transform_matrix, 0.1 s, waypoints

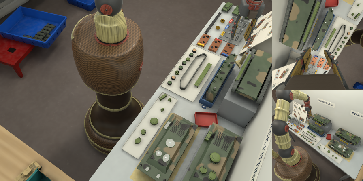R 657 151 301, 2 0 -100, -97 -23 -2, 52. Base. Camera 485 -887 1089, -20 56 -80, 94 33 0
matrix: 0.230 -0.973 0.017 0.657 -0.973 -0.230 -0.001 0.151 0.005 -0.016 -1.000 0.301; gripper: 0.052
base: 0.000 0.000 0.000

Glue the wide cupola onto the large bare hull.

matrix: 0.272 -0.962 0.010 0.592 -0.962 -0.272 -0.004 0.064 0.006 -0.008 -1.000 0.301
base: 0.000 0.001 0.000
